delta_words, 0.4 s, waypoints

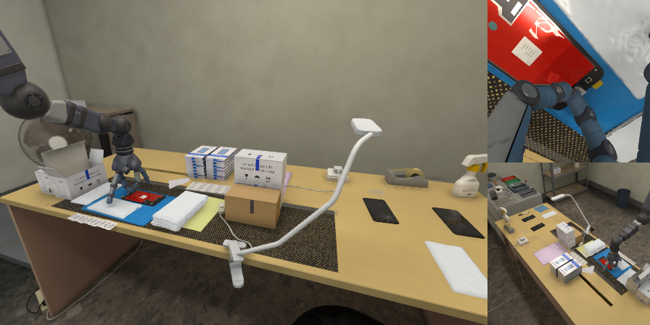R -440 418 802, -1 100 -1, -94 -1 35, 0, tips 0 -7 145, 99 0 141, 0 7 146, -89 0 145. Base. Camera 445, 0 36 93, 100 0 0

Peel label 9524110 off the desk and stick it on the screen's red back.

R right 2 down 4 near 2 tipnear 5 tipright 12t500499499i500500500m500501499r500500500 B500500500
